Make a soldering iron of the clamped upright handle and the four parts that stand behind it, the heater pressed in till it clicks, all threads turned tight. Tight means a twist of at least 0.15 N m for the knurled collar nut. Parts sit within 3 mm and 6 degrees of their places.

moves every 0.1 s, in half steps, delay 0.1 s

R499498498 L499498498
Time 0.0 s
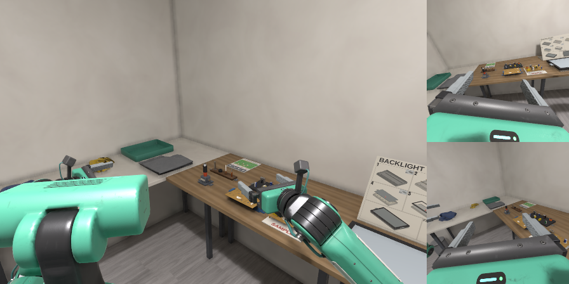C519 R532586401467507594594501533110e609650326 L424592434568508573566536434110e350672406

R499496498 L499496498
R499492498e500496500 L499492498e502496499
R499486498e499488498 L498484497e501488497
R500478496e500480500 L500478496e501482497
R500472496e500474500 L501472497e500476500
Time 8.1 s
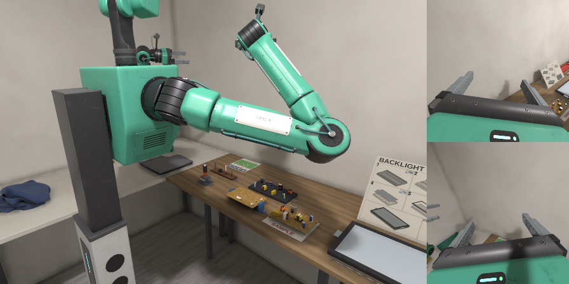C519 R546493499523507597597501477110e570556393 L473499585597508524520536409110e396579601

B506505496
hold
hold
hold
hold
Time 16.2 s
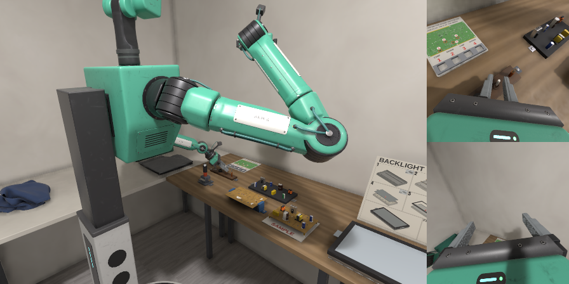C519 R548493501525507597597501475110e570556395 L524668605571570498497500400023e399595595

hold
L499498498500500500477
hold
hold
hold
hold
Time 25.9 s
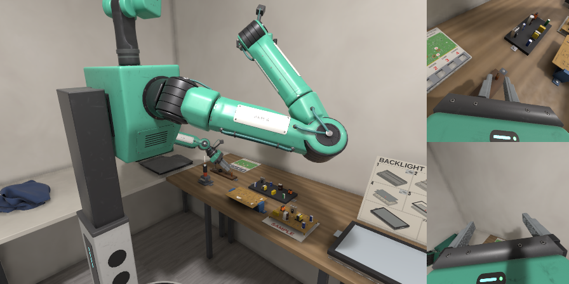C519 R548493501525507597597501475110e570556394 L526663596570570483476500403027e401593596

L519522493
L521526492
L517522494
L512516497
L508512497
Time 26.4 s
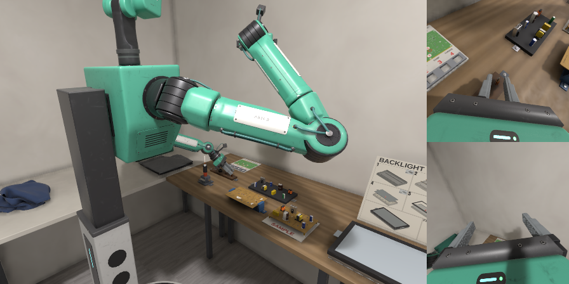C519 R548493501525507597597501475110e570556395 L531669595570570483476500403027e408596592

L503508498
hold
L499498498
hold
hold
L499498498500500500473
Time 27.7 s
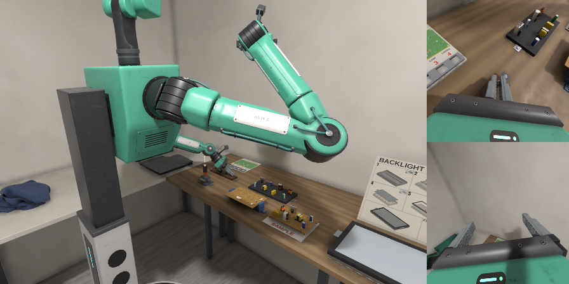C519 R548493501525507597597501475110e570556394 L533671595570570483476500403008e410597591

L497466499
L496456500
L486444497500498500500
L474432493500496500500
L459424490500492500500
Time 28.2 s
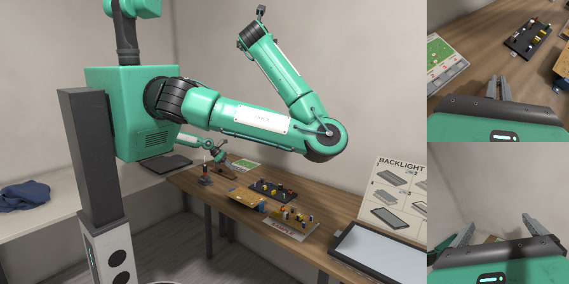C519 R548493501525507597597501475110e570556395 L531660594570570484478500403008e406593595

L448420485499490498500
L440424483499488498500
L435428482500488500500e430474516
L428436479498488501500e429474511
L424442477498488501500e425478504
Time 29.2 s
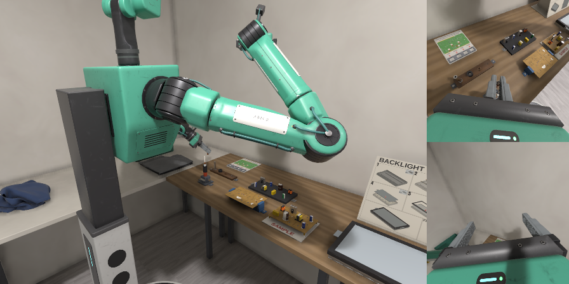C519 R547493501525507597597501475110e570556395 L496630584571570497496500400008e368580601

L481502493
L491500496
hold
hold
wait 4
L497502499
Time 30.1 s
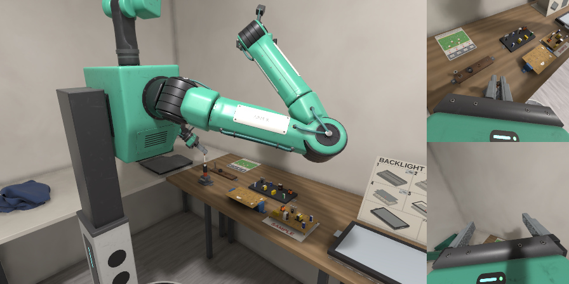C519 R548493501525507597597501475110e570556395 L492630583571570497496500400008e363578601

L497506499502498499500
L499506498
L499506498
L497510499
L497512499
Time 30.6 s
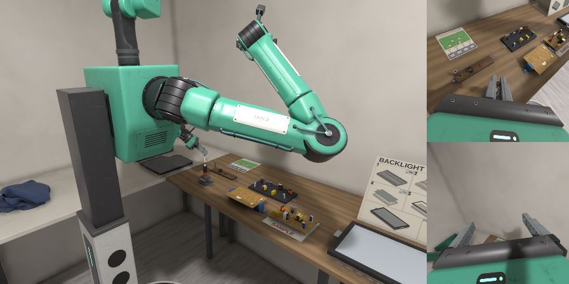C519 R548493501525507597597501475110e570556395 L492632583572570498497501400008e363579600

L499516498
L499518498
L499516498
L497514499
L497510499
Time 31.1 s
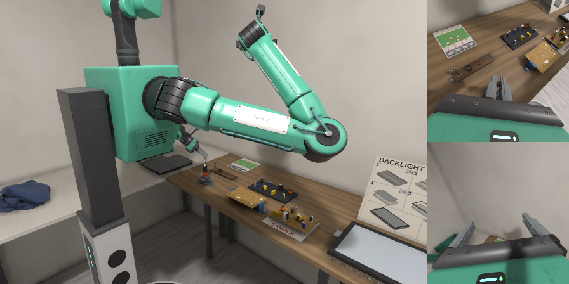C519 R548493501525507597597501475110e570556395 L492637583572570498497501400008e364581599

L499506498
hold
hold
hold
L499502498500500500524
hold
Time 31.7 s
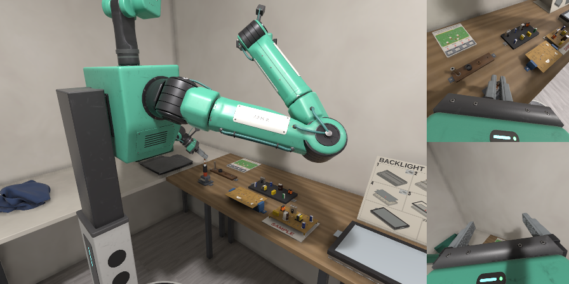C519 R548493501525507597597501475110e570556395 L492638583572570498497501400008e364582598

hold
hold
hold
hold
L506484499
L515466502
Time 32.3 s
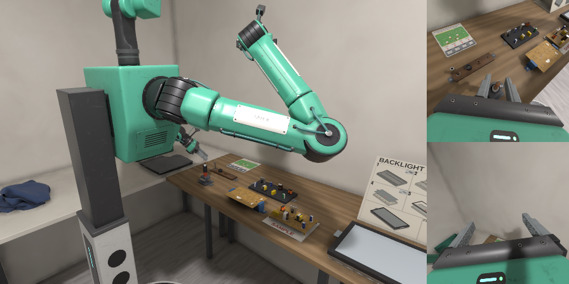C519 R548493501525507597597501475110e570556395 L492639583572570498497501400032e364582598

L529446508
L539434518e536480524
L540436538
L533450560
L520478577498500501500
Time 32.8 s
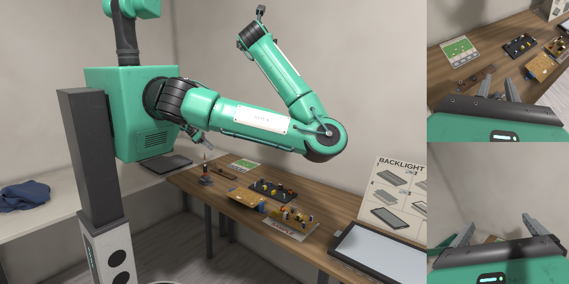C519 R548493501525507597597501475110e570556395 L502624590572570498497501400032e371578603

L506510588
L497540589
L489560580
L486576568
L486586556500500500500
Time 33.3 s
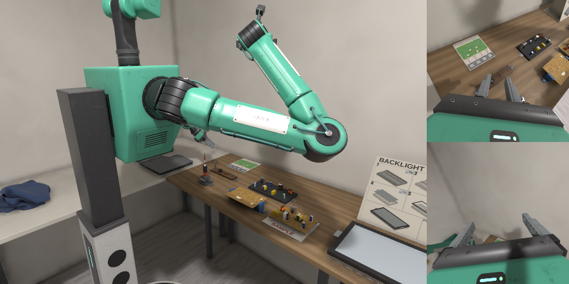C519 R548493501525507597597501475110e570556395 L503632613572570498497500400032e373575605

L489590542
L490590530
L493578519
L495560508
L497538502
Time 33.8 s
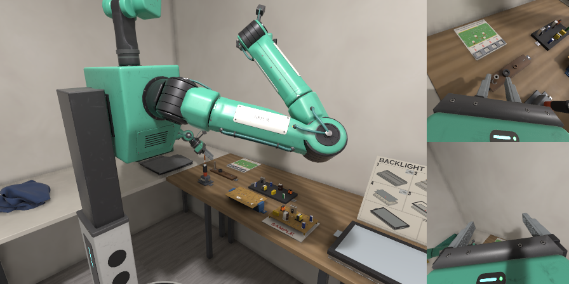C519 R548493501525507597597501475110e570556395 L500655623572570498497499400032e377583602

L497522499
L499508498
hold
hold
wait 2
L506506499
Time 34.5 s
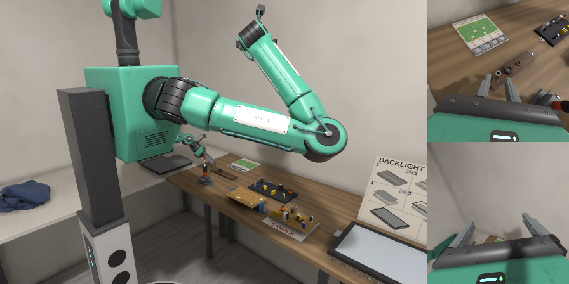C519 R548493501525507597597501475110e570556395 L500660623572570498497500400032e379586600

L513516499
L520522497
L521526499
L518524498
L515518498
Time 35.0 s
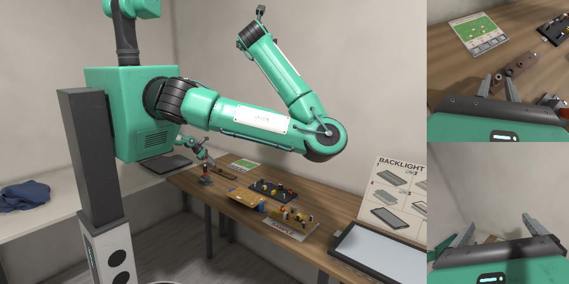C519 R548493501525507597597501475110e570556395 L504665623572570498497500400032e384589599

L509510499
L504506500
L502502499
hold
hold
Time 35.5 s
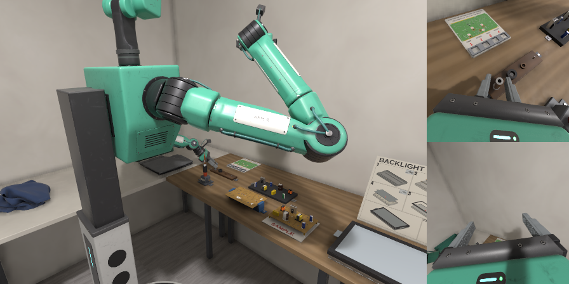C519 R548493501525507597597501475110e570556395 L507669623572570498497500400032e388592597

L497496499500500500468
hold
L499498498
hold
hold
hold
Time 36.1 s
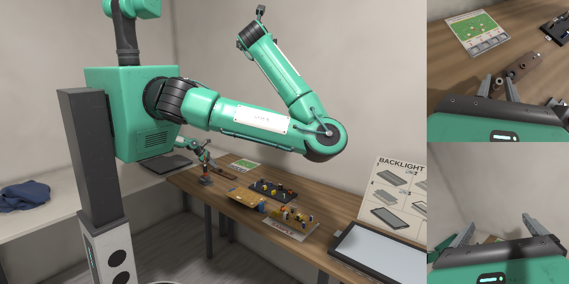C519 R548493501525507597597501475110e570556395 L507668623572570498497500400024e388591597

hold
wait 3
L497490499
L497480499
L499468498
L497456495
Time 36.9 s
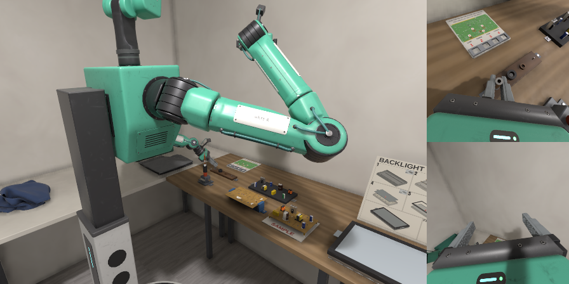C519 R548493501525507597597501475110e570556395 L507667623572570498498500400013e387591598

L491444482
L486434466
L481426451
L477420441e459464514
L477418437
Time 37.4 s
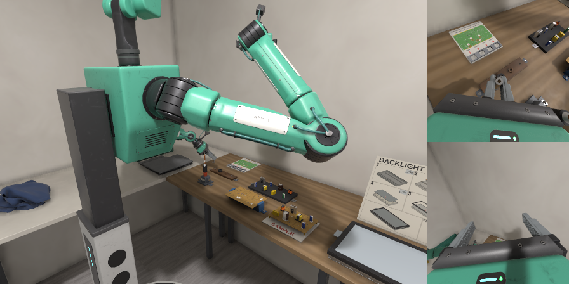C519 R548493501525507597597501475110e570556395 L504651617571570498497500400013e379583602

L477420437
L475424433
L474426432
L474432432
L474440432
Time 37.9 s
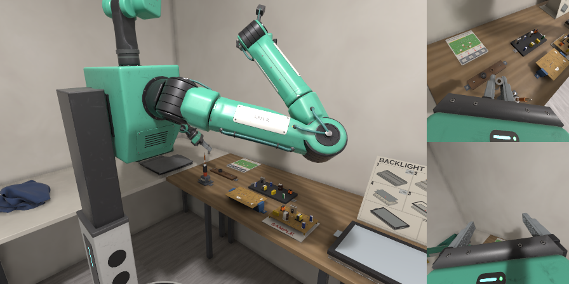C519 R548493501525507597597501475110e570556395 L498630598571570498497500400013e368576603

L477458441e487488501
L482476452
L489490467
L492502479
hold
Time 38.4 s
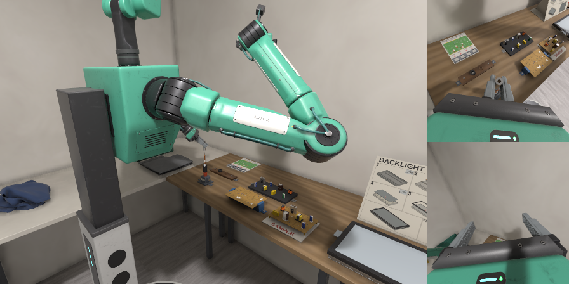C519 R548493501525507597597501475110e570556395 L492621584571570497497500400013e363574603

hold
hold
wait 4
L498502497
L498506497
L497514499
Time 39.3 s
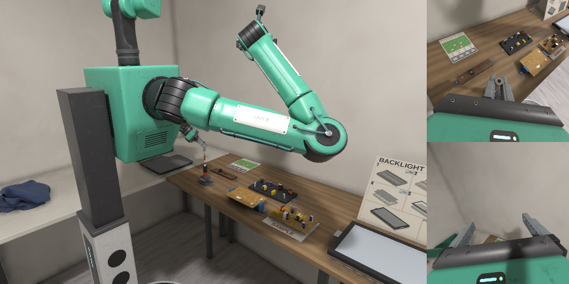C519 R548493501525507597597501475110e570556395 L492622583571570497497499400013e363575602

L497520499
L499522498
L499520498
L499516498
L497514499
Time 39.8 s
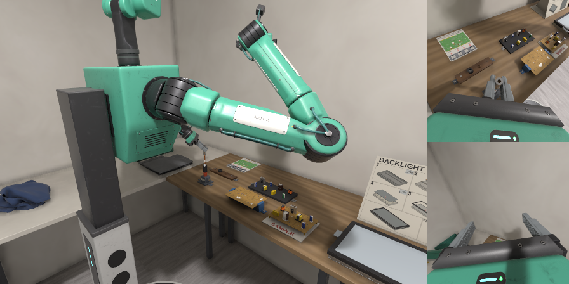C519 R548493501525507597597501475110e570556395 L492627583571570497496499400013e363577601

L496518498
L498522497
L499524498
L499524498
L499520498
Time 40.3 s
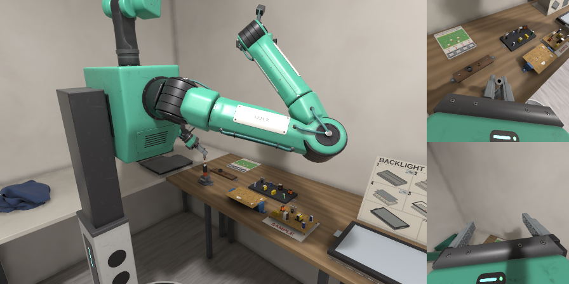C519 R548493501525507597597501475110e570556395 L492633583571570497497499400013e363579600

L497514499
L497508499
L499506498
L499506498
L497506499
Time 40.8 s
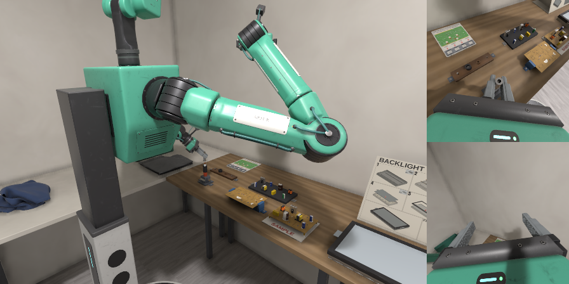C519 R548493501525507597597501475110e570556395 L492637583571570497497499400013e364581599

hold
hold
L499498498
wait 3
L499500498
L499504498
L497506499
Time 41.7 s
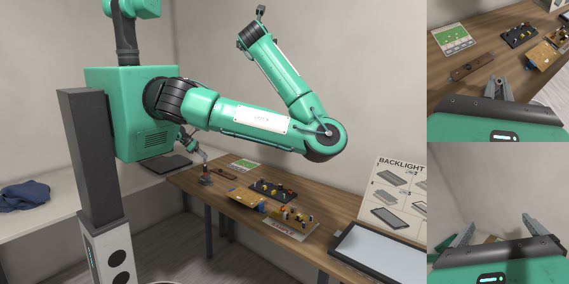C519 R548493501525507597597501475110e570556395 L492638583571570497497499400013e364582599

L497506499
L499508498
L499510498
L499508498e506500501
L499506498e507498503
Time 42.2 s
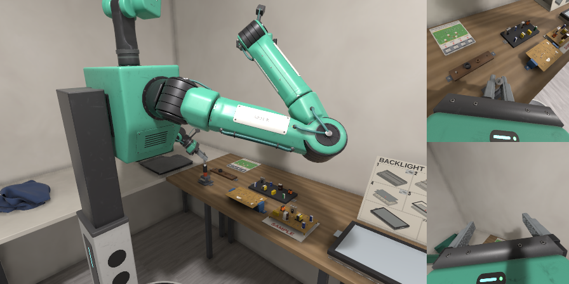C519 R548493501525507597597501475110e570556395 L492641583571570497497499400013e364583598

hold
hold
hold
hold
L497500499500500500531
hold
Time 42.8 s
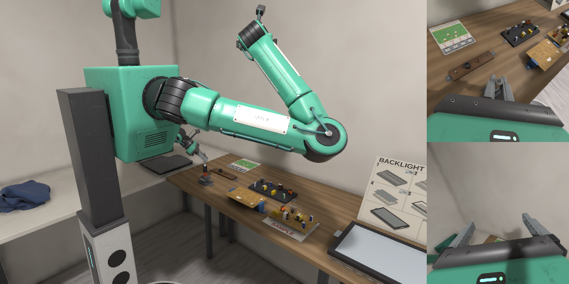C519 R548493501525507597597501475110e570556395 L492642583571570497497500400013e364583598

L499500498
hold
hold
hold
L506486499499496503500
L515472502497492507500
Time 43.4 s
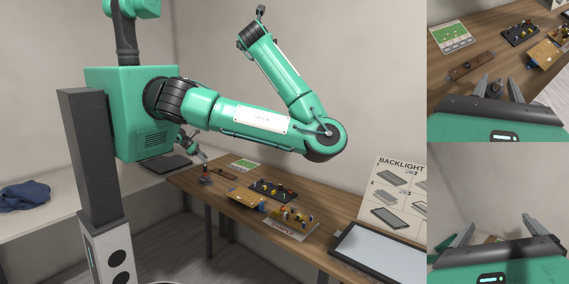C519 R548493501525507597597501475110e570556395 L492642583571570497497500400044e364583598

L524466508493484511500
L527470514492476517500
L529480517491474520500
L532486525491472520500
L528498530489472521500
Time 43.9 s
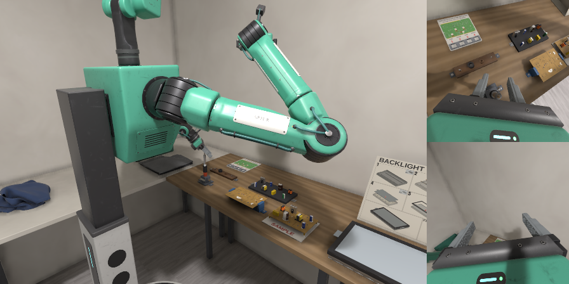C519 R548493501525507597597501475110e570556395 L499636586562579503514494401044e374585599

L524510530489472521500
L520518532491472520500
L518522533491472520500
L515526531488474519500e556504498
L514528529488474519500
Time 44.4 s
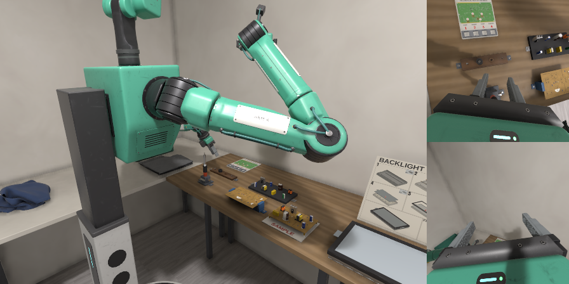C519 R548493501525507597597501475110e570556395 L506639595544590509541489409044e390589599

L511530529491472520500
L508530528491472520500
L507532526491474520500
L507534526489474521500
L504534526489472521500
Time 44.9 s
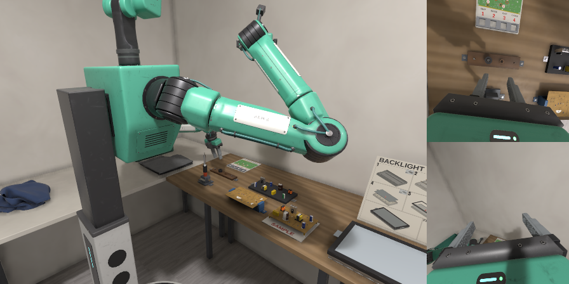C519 R548493501525507597597501475110e570556395 L509648603524597508565490424044e404591597

L503534524491472520500
L503534524491474520500
L505536523490476518500
L505540523494482513500
L505540523497490507500
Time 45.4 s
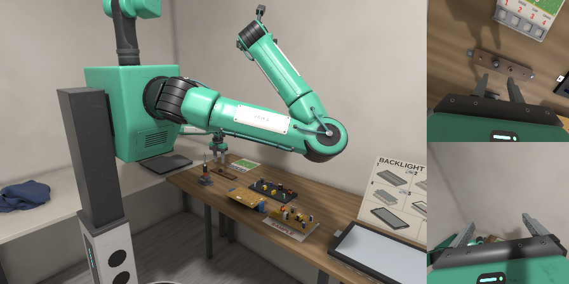C519 R548493501525507597597501475110e570556394 L511658610504600501583497444044e419592593

L502530515
L500518507
hold
L497500499
hold
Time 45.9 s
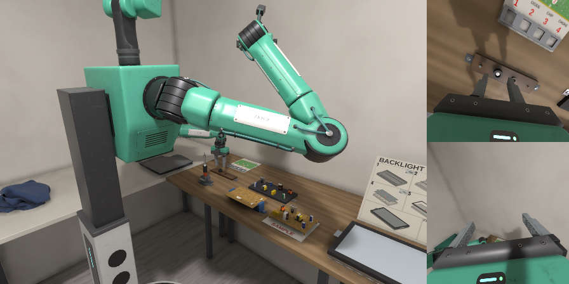C519 R548493501525507597597501475110e570556394 L512665613501600499585499448044e424592591

hold
L498512501
L498526501
L497530499
L496528498
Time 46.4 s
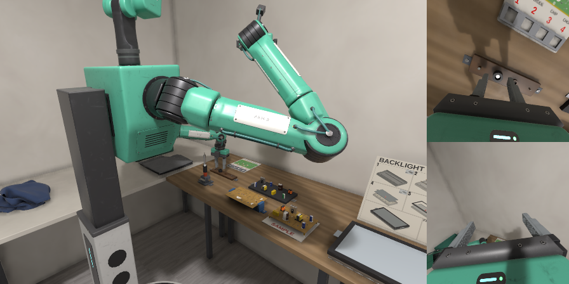C519 R548493501525507597597501475110e570556394 L512669613501600499585499448044e425593590

L497520499
L497512499
hold
hold
hold
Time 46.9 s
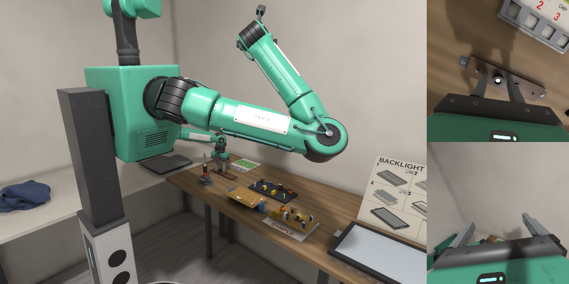C519 R548493501525507597597501475110e570556394 L512674613501600499585499448044e426594588

L497498499500500500460
L497498499500500500460
L499498498500500500464
hold
hold
hold
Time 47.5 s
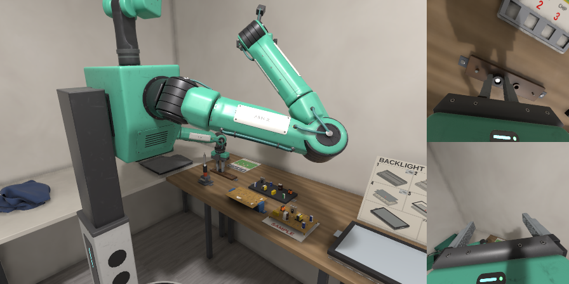C519 R548493501525507597597501475110e570556394 L512674613500600499585499448025e426594588

L498490501
L498482501
L496468500
L494456499500498500500
L492442491500490500500
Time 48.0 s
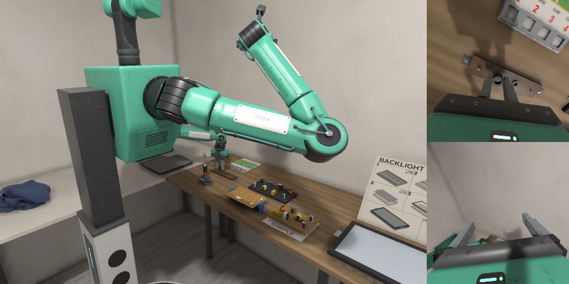C519 R548493501525507597597501475110e570556394 L512669613501600500585499448025e425593589

L486434481500482500500
L479432473500474500500
L474434469498466501500
L472436466498464501500
L471438464498464501500
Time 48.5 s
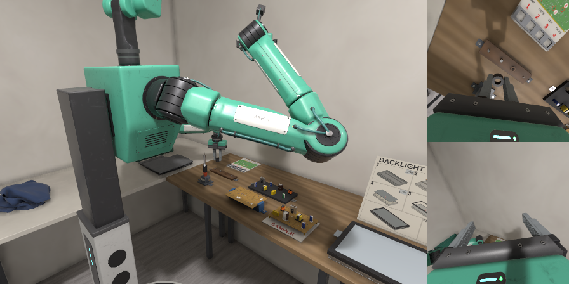C519 R548493501525507597597501475110e570556394 L508651607501600500595499469025e416591594

L468440461500464500500
L467440459500464500500
L467442459498464501500
L466444457498464501500
L464448457498464501500
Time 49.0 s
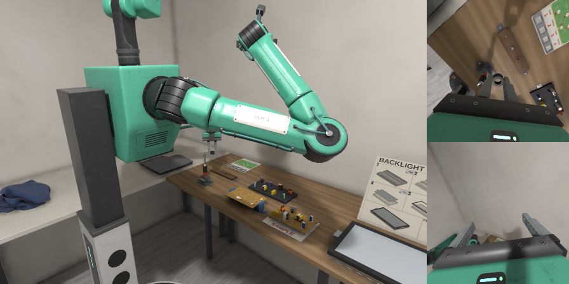C519 R548493501525507597597501475110e570556394 L499635596500600500600500503025e408592596

L464452454500466500500e480488513
L464464454500476500500e479474523
L466476460498488501500e479474520
L475492471e487488510
L486502481e494500501
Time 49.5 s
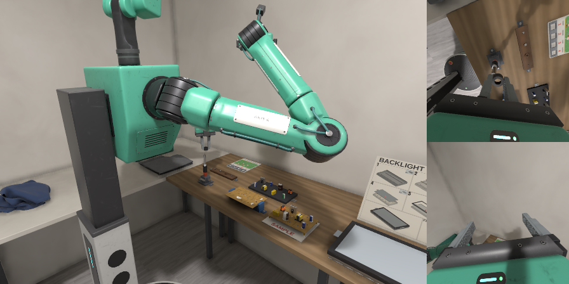C519 R548493501525507597597501475110e570556395 L490625584500600500597500525025e401588599

hold
hold
L497500499
hold
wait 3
L497504499
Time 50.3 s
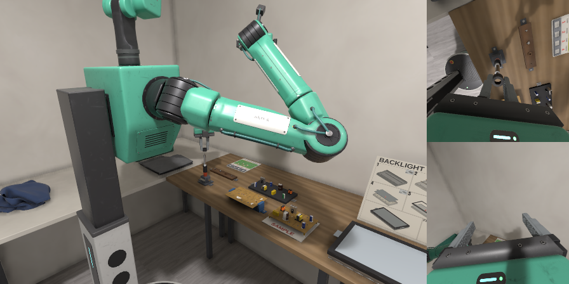C519 R548493501525507597597501475110e570556395 L489626583500600499597500525025e400588600

L494510499500498500500
L494516499
L496520500
L498522501
L498520501
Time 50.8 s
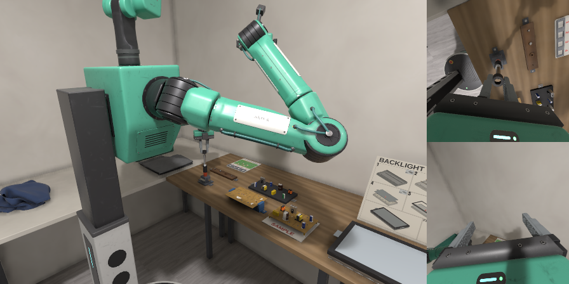C519 R548493501525507597597501475110e570556395 L489630583500600499597501525025e399589599

L499516498
L499512498
L497508499
L497506499
L497506499
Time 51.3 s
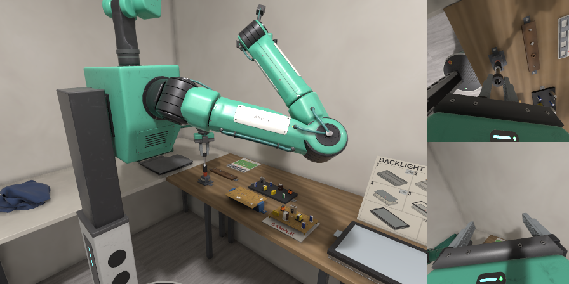C519 R548493501525507597597501475110e570556395 L489634583500600499597500525025e399591598

L497506499
hold
hold
hold
L497506499
L497516499
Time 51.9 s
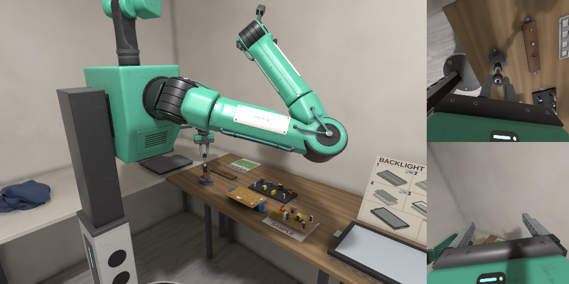C519 R548493501525507597597501475110e570556395 L489636583500600499597500525025e398591598

L499524498
L499526498
L497528499
L497528499
L497520499
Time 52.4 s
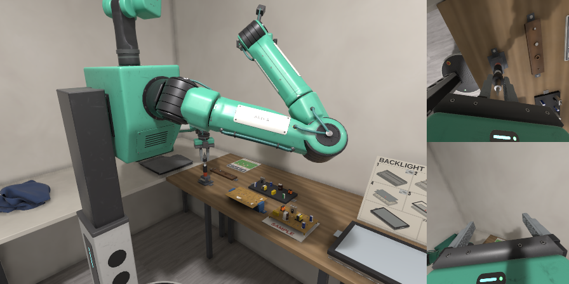C519 R548493501525507597597501475110e570556395 L489643583500600499597501526025e398593596

L499514498
L499510498
L497508499
L497506499
hold
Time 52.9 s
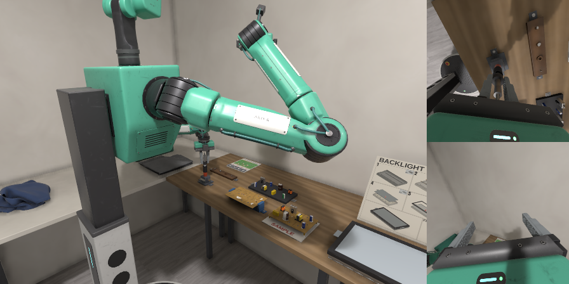C519 R548493501525507597597501475110e570556395 L489647583500600499597500526025e397594595

L499502498
hold
hold
L499502498500546500500
L499502498500594500500
L499502498500610500500
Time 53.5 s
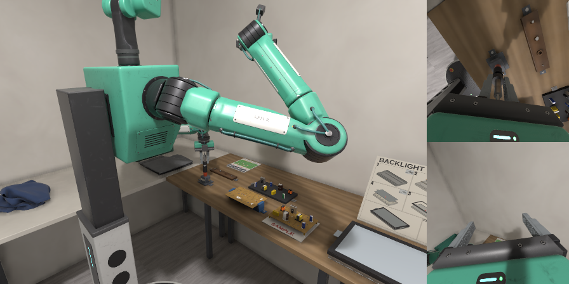C519 R548493501525507597597501475110e570556395 L489647583500600499600500502025e398593596

L499502498500610500500
L499502498500610500500
L499502498500612500500
L499502498500610500500
L499502498500610500500
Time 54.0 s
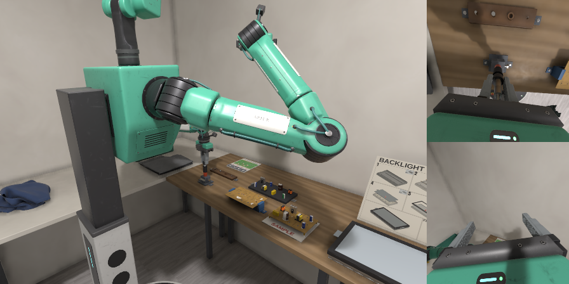C519 R548493501525507597597501475110e570556395 L489647583500600499553500415025e399585602

L499502498500612500500
L499502498500612500500
L499502498500610500500
L499502498500610500500
L499502498500610500500
